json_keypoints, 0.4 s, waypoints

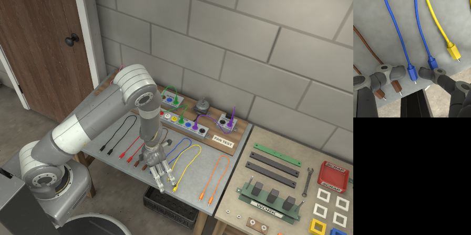R 424 -194 7, -5 -9 -100, -48 -87 10, 22, tips 0 -24 158, 30 125 157, 0 22 160, -30 125 157. Base. Camera -219 -559 1289, 59 25 -77, 46 -89 6
{"arm": {"points": [429.9, -183.4, 126.4, 434.2, -175.4, 4.9, 413.7, -212.1, 9.1], "thumb": [0.0, -23.7, 158.2], "index": [30.3, 124.7, 156.8], "middle": [0.0, 21.8, 160.3], "ring": [-30.3, 124.7, 157.0]}, "base": [0.0, 0.0, 0.000]}

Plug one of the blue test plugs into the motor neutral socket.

{"arm": {"points": [430.0, -183.2, 126.2, 431.7, -179.9, 5.2, 416.3, -207.5, 8.4], "thumb": [0.0, -18.7, 158.2], "index": [30.3, 124.6, 156.8], "middle": [0.0, 16.8, 160.3], "ring": [-30.3, 124.8, 157.2]}, "base": [-0.1, 0.0, 0.001]}
